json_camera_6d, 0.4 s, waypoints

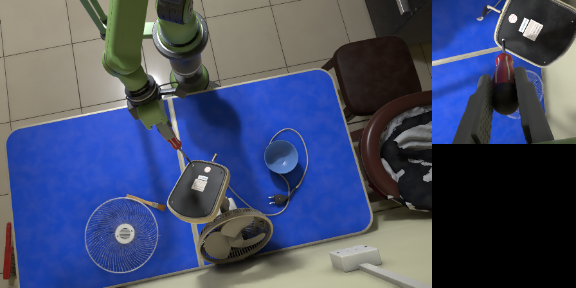R -111 -27 823, 27 55 79, 26 75 -61, 24. Camera 1193, 0 -19 -98
{"arm": {"position": [-0.111, -0.027, 0.823], "rotation": [0.928, -0.368, -0.059, 0.258, 0.747, -0.613], "gripper": 0.024}}

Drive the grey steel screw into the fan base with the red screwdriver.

{"arm": {"position": [-0.110, -0.025, 0.823], "rotation": [0.754, 0.396, -0.524, -0.597, 0.746, -0.295], "gripper": 0.000}}
